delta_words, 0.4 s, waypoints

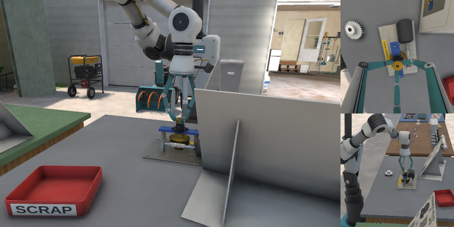R 40 228 649, 0 100 0, -79 0 -62, 28, tips 0 -20 199, 17 12 199, -18 9 199. Base. Camera 340, 1 31 95, 100 -3 0

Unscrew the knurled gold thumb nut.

R left 1 ccw 66 close 15t500506498i493493497m509497497 B500500500
